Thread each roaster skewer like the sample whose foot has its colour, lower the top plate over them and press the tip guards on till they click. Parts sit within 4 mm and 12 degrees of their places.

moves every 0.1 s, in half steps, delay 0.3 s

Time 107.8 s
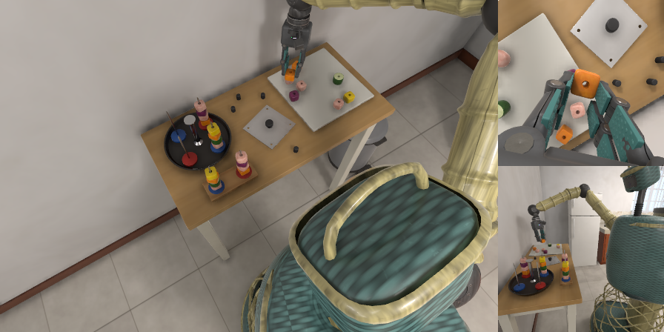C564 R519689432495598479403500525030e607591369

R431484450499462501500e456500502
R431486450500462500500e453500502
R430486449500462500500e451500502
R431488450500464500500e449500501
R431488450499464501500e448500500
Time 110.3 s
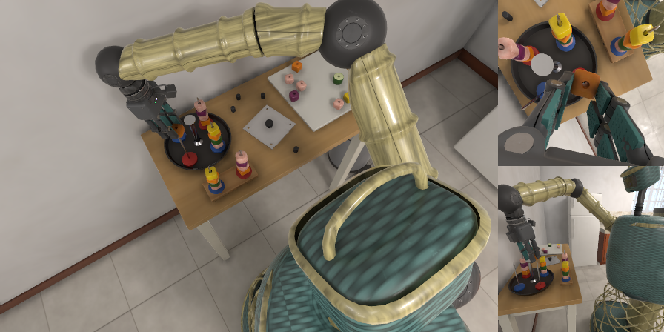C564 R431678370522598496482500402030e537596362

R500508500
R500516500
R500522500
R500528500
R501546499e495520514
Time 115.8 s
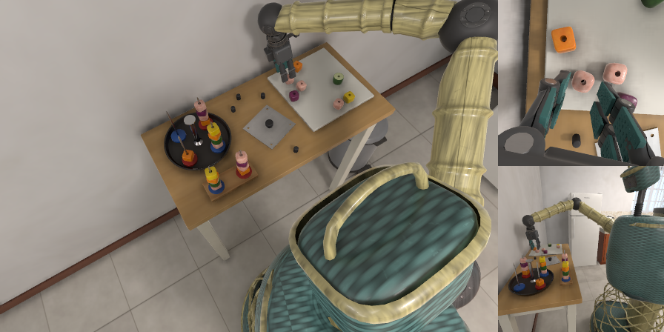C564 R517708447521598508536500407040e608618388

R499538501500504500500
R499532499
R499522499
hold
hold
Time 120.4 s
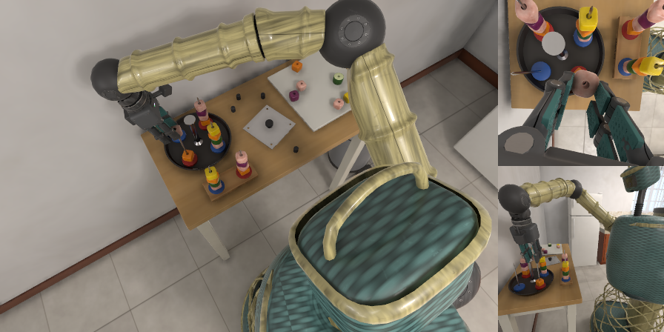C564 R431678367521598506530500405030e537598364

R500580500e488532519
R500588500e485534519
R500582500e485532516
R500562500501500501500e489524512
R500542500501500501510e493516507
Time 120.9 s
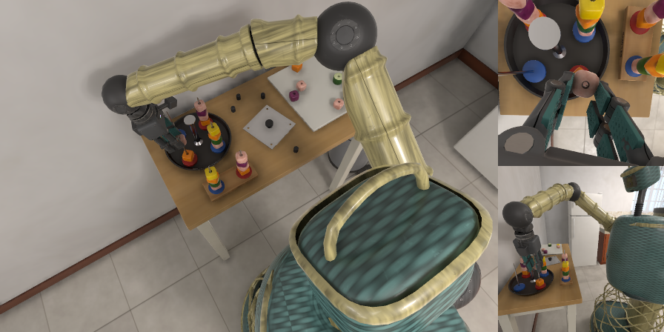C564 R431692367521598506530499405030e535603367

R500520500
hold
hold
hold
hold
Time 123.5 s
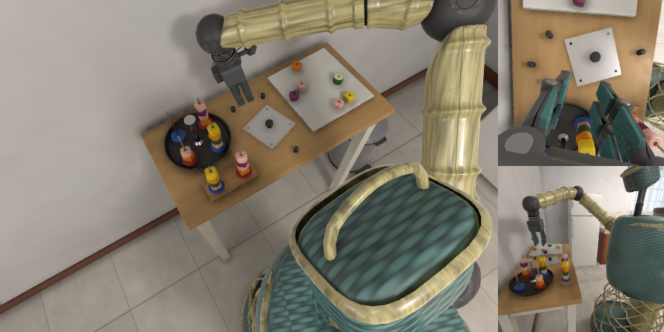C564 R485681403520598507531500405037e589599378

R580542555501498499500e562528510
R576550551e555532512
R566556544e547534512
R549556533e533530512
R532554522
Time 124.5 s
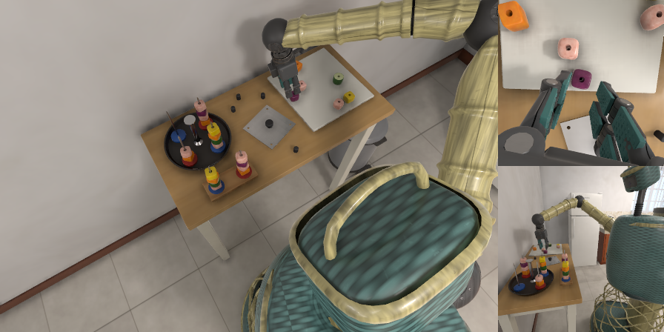C564 R521706427521598507532500405037e617613384

hold
R500512500500498500500
R499524501
R497534500500498500500e497520511
R499536499
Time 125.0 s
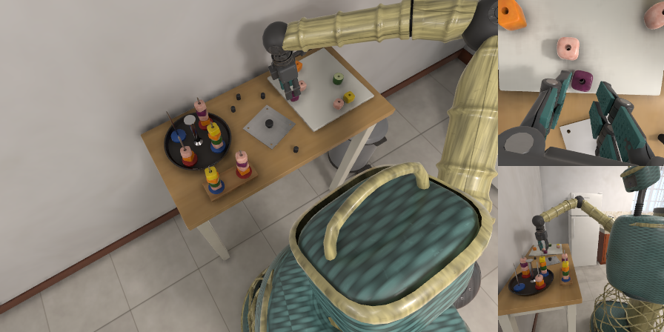C564 R521708427521598507532500405037e617614384

R500528500
R500518500
R499508499
hold
R500500500
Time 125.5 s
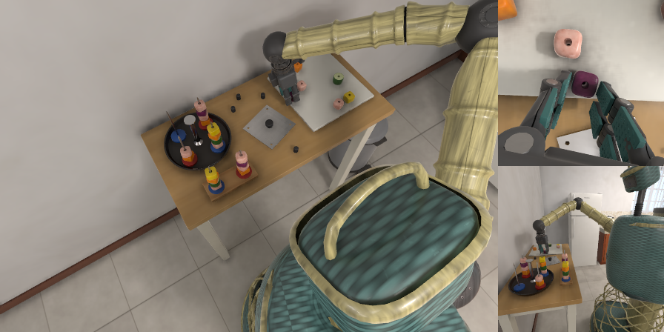C564 R521716428521598507534500406037e616617386

R500500500500500500491
hold
hold
hold
hold
hold
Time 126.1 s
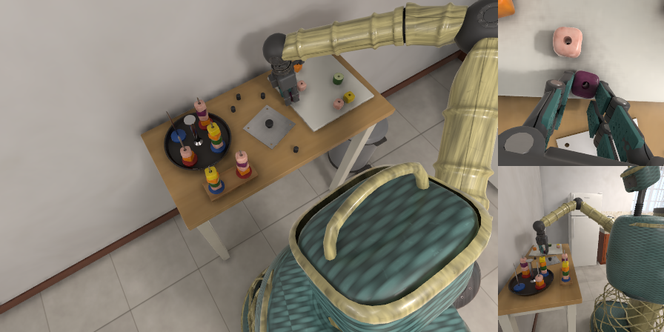C564 R521717427520598507534500406030e616618387

R500482500
R499460499
R491434495e503476486
R481418488e497470483
R461418474e477464483
R440430459e460464487
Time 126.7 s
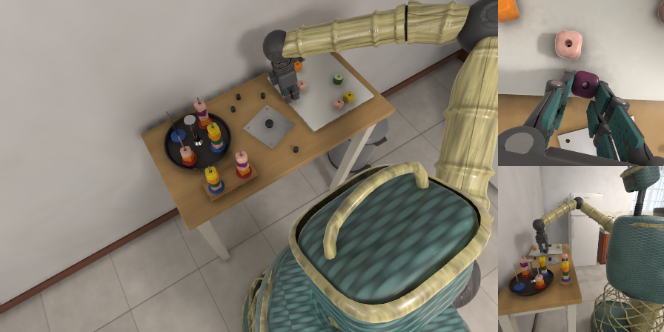C564 R521713428520598507534500406030e616616386

R428442451e446466490
R423452448e438468490
R421458446e435472490
R418464444e432476490
R418468444e430478489
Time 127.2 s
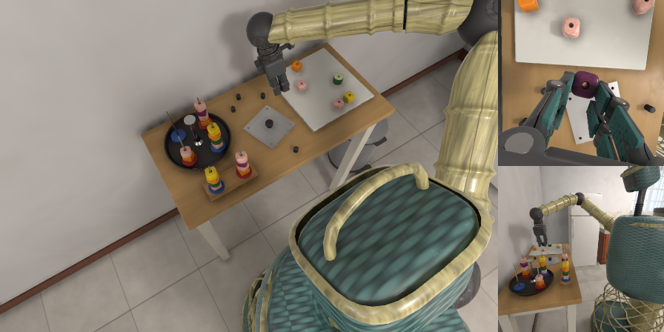C564 R508693419520598508534500406030e609606382

R415470444e429480487
R417472442e428482486
R417474442e426484485
R417478442e425488483
R414480442e423490482
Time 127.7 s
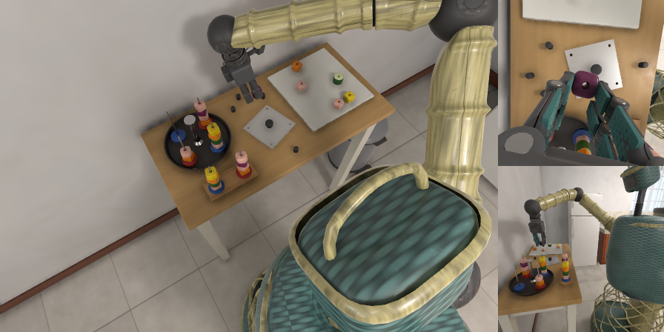C564 R486683404521598507534500406030e589599378

R414482442e422492480
R414482442e420494479
R415486441e420496476
R415490441e420498473
R418494444e423502473
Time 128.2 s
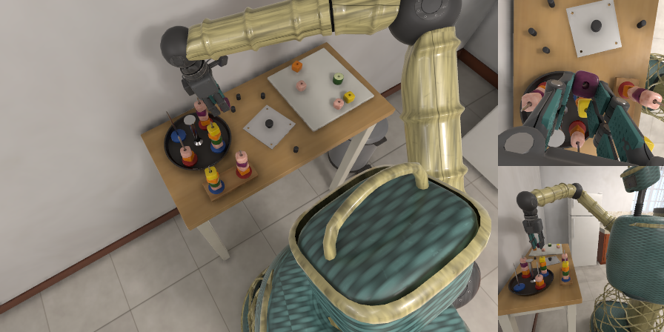C564 R462677388521598507534500406030e568596374

R423496448e427506475
R435502455e439508477
R450508466e452510484
R468514478
R481516488
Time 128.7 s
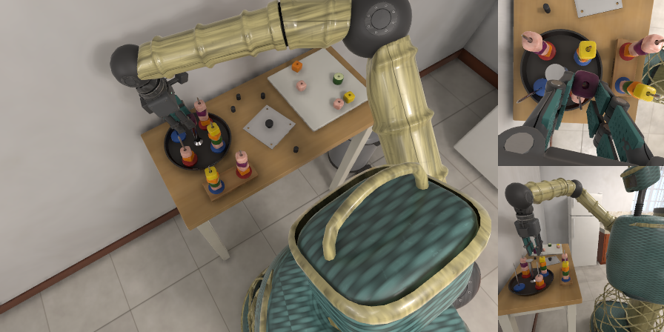C564 R439674372521598507534500406030e546596366

hold
R499502499
hold
hold
R501508499
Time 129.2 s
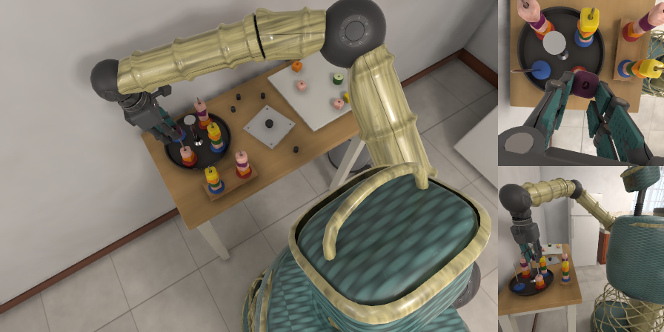C564 R431678367521598507534500406030e538598364

R501516499
R500520500
R500524500
R500540500
R500558500e492524514
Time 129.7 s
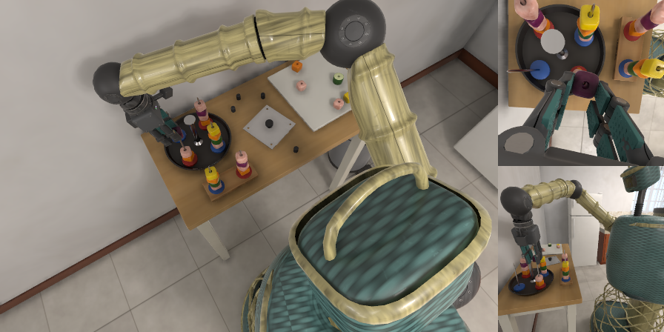C564 R431680367520598507534500406030e538598364

R500568500e490530519
R500568500e489526514
R501552499e490518510
R501534499500500500510e493512507
R500514500e497506503
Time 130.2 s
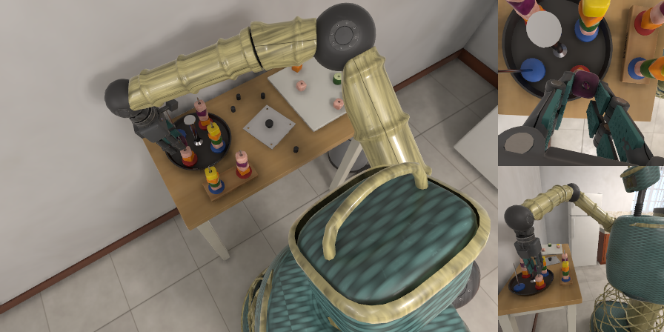C564 R431694367521598507534500406030e535603367

R500504500
hold
hold
hold
R500480500
R500456500
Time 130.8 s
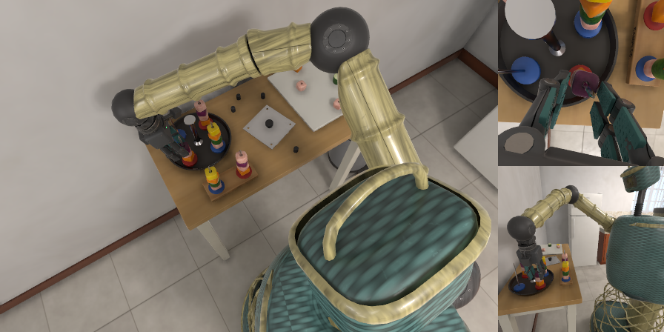C564 R431700367521598507534500406040e534606369

R500426500e515474487
R504408501e521468487
R523414517e537468494
R546434533500498500500e555472506
R570466551e573482520
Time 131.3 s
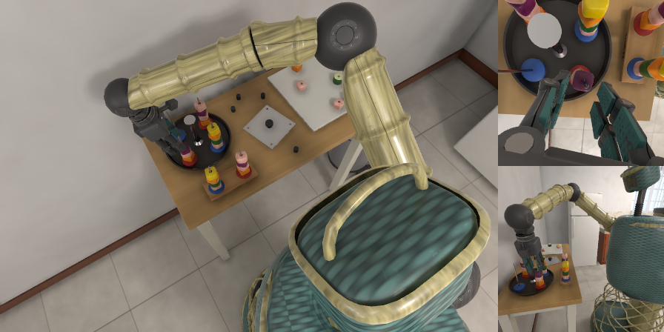C564 R431689367520598507534500406040e536603367

R585490565500496500500e583492529
R589506566e586500532
R589510566499496499500e583502529
R588512565e583506527
R588516565501496499500e581510525
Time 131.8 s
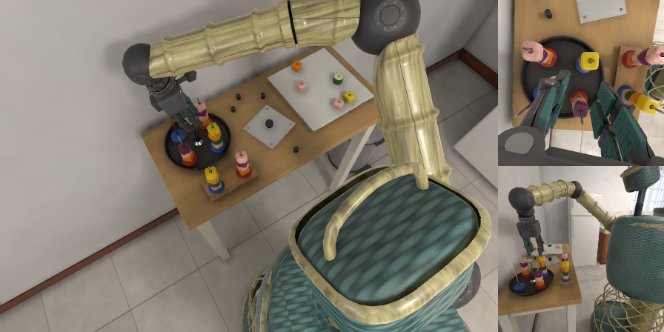C564 R448677379520598508536500407040e552596370

R588518565e581512522
R588518565500496500500e580512521
R586520563e580514518
R588522565501498499500e577518515
R585524565501496499500e572520514
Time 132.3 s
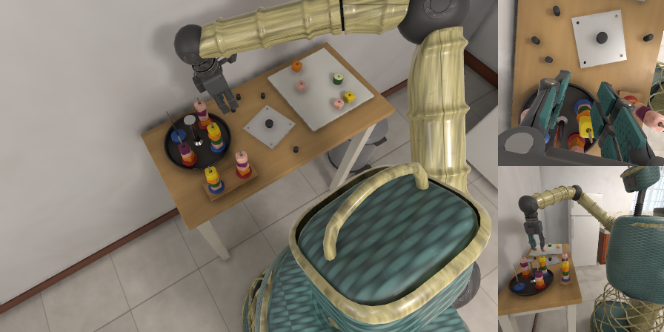C564 R472681397520598508539500408040e576598377

R585526565e571520513
R586528563500496500500e572524511
R585530562e569526508
R583532561500496500500e565526507
R582536562e562528507
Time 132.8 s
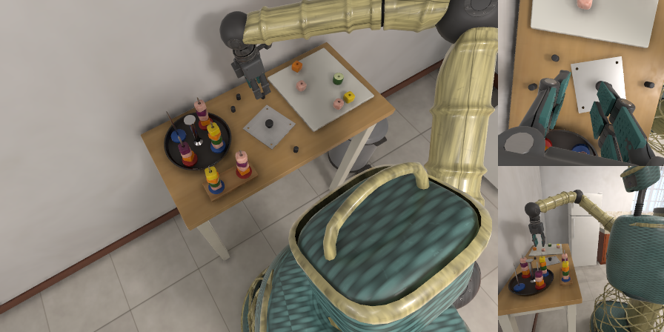C564 R496688415519598509542500409040e597604381

R579540559501496499500e557530507
R573542554e550532506
R559542543501498499500
R544540532500498500500
R524534518500498500500
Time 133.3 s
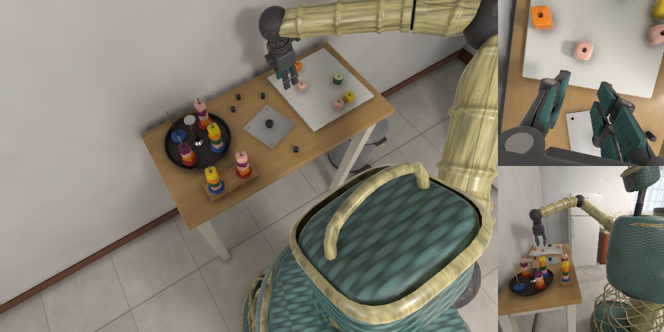C564 R519698432519598510545500411040e616612383

R511526508
R503514503
hold
hold
hold
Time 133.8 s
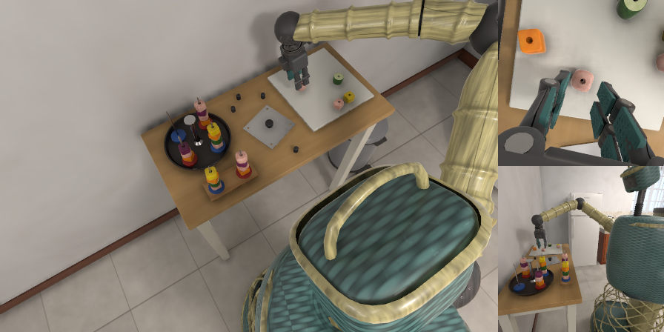C564 R528708438519598510546500411040e623617384

hold
hold
R499498499
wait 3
R500510500500504500500e497510506
R497524500500508500500e495514509
R497534500e493514510
R499536499500502500500e493514510
R500528500e496512507
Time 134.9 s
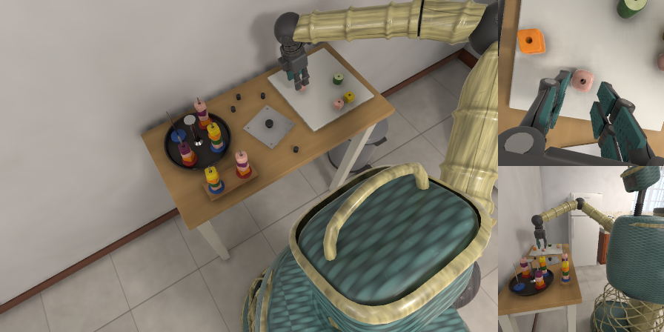C564 R528708438519598510545500411040e622618385

R500520500e497510506
R500510500
hold
hold
R500500500500500500488
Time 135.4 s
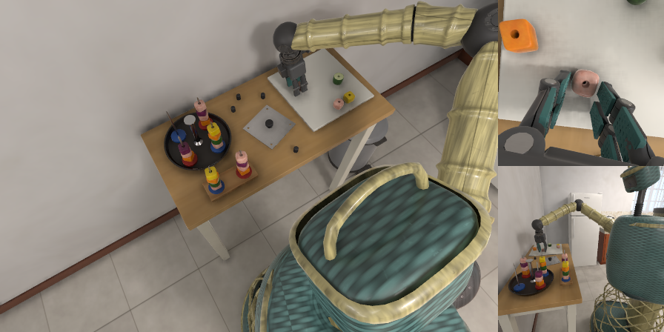C564 R528716438519598509543500410040e621621387

hold
hold
hold
hold
hold
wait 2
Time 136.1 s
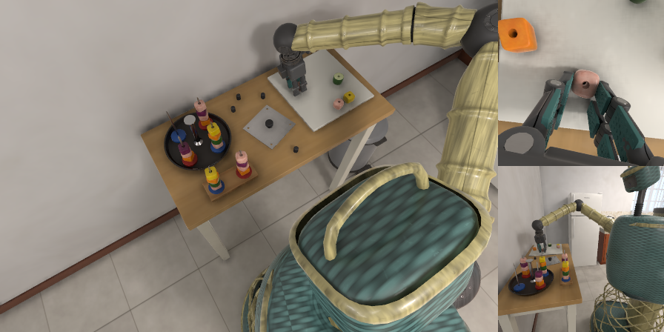C564 R528717438519598509543500410031e621622387

R499480499
R497456497
R487428490e497470486
R473414479e488464483
R451420464e470460485
R432432449e455462490
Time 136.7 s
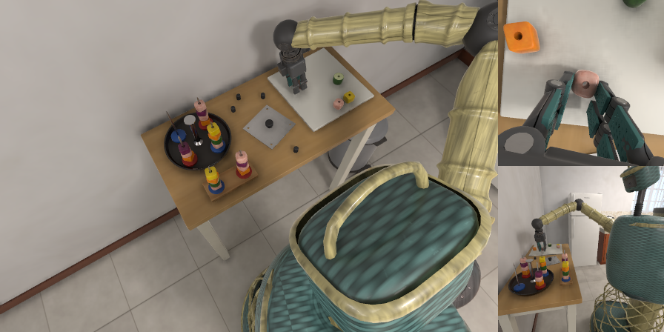C564 R528713438519598509543500410030e621619386

R421444441e445464491
R418454438e438468493
R417464437e435472493
R414468437e431474492
R412472435e428476492
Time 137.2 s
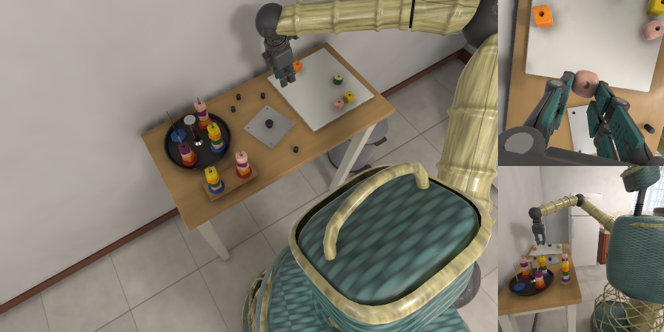C564 R513693427519598510543500410030e613609382

R412474435e426478490
R412478435e425482489
R412480435e423484487
R414482434e422486486
R412484432500500500500e419488483
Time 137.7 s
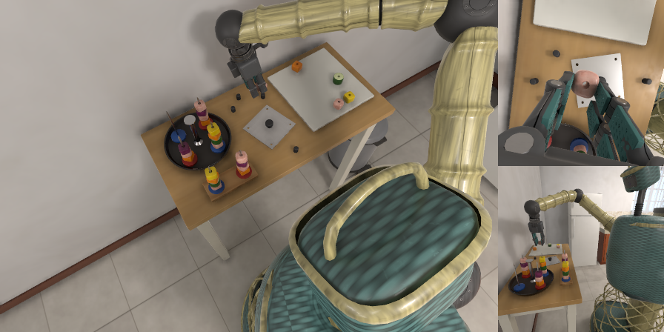C564 R489684410520598509543500410030e593601380

R411486434e418490482
R411488434e418492479
R411490434e417494476
R412490432e417498473
R415492435e419500472
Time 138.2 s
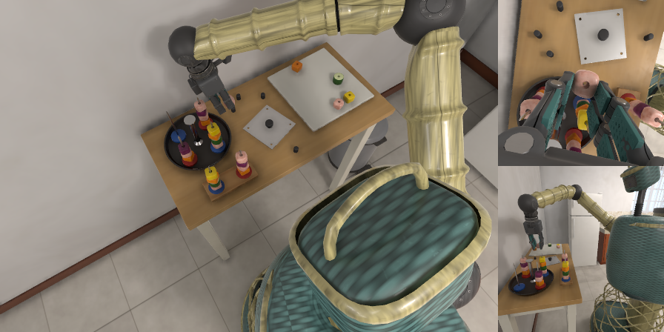C564 R465679392520598509543500410030e571598376

R420494439e422502472
R430498449e433504474
R444500457e446506478
R460502470e462506485
R474502481e476504491
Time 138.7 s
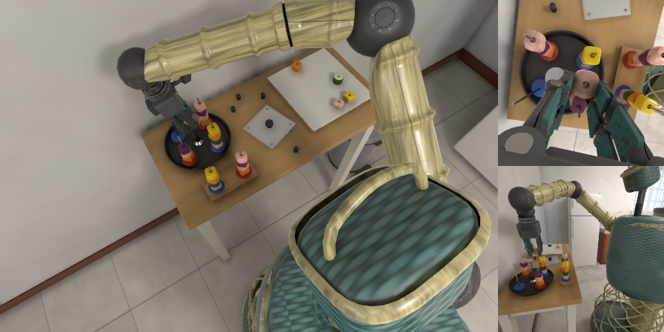C564 R441677374520598509543500409030e548597368

R488504489
hold
hold
hold
hold
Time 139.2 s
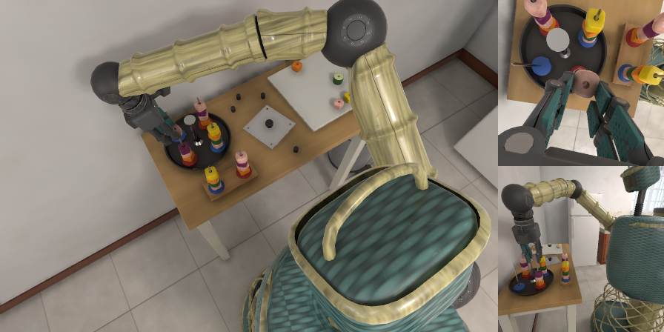C564 R431678366520598509543500409030e538598364

hold
R501500501
hold
hold
hold
R500508500
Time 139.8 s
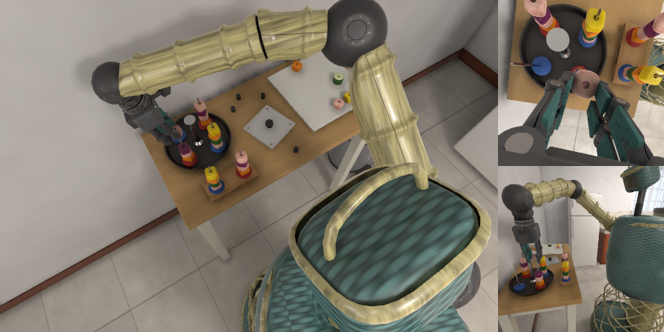C564 R431678366520598509543500410030e538598364

R500516500
R500524500
R500530500
R500544500e493518513
R500556500e490524516
R500552500e490520510
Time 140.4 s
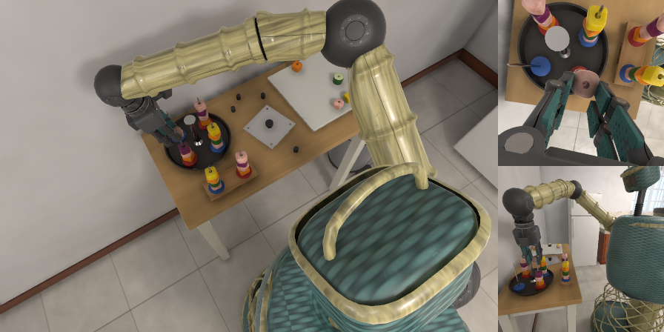C564 R431681367520598509543500409030e538599365

R500536500500500500510e494512506
R501518499e497506503
Re499502501
hold
hold
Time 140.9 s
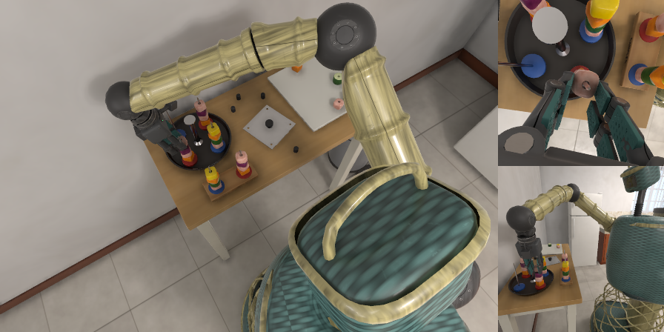C564 R431693367520598509543500409033e536604368

hold
R500480500
R500458500
R506430503e518476490
R517418505e530470492
R551440519500496500500e560470504
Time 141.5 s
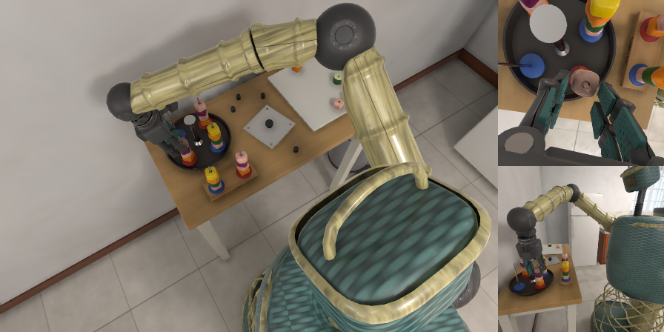C564 R431693367520598509543500410040e536603367

R586472532500490500500e590478522
R604494539500488500500e601486530
R604500539500488500500e602490529
R603506537499486499500e602496526
R601510539499486499500e601502522
